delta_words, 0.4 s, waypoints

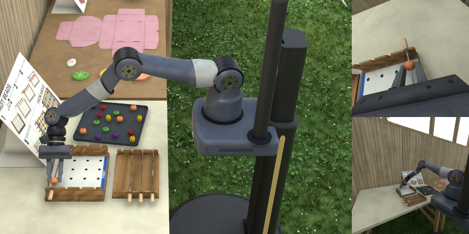R -405 1324 1379, 2 71 -70, -100 0 -2, 26. Base. Camera 1376, 1 60 80, 100 -2 0

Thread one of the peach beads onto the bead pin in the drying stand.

R up 1 away 2 tipaway 0 close 26 B500500500
